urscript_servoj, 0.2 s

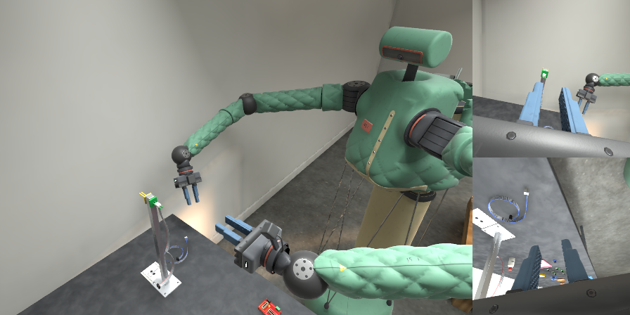R joints 79 35 -93 74 -63 64 -84, 916 -123 963, -10 56 -82, -93 -35 -12, 30. L joints 112 65 -125 95 33 33 61, 894 370 1277, 56 -83 0, -83 -56 0, 24. Torso joints 786. Camera 1009 829 1737, -25 -83 -50, -96 28 1
servoj([1.3791, 0.6138, -1.6201, 1.2889, -1.1017, 1.1169, -1.4733]) # right
rq_move(186) # right
servoj([1.9626, 1.1351, -2.1848, 1.6615, 0.5731, 0.5809, 1.0644]) # left
rq_move(199) # left
set_torso([0.786])

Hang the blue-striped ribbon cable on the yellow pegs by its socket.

servoj([1.3111, 0.5585, -1.5947, 1.1686, -1.0565, 1.0461, -1.4382]) # right
servoj([1.9604, 1.1350, -2.1832, 1.6623, 0.5742, 0.5808, 1.0620]) # left
set_torso([0.787])
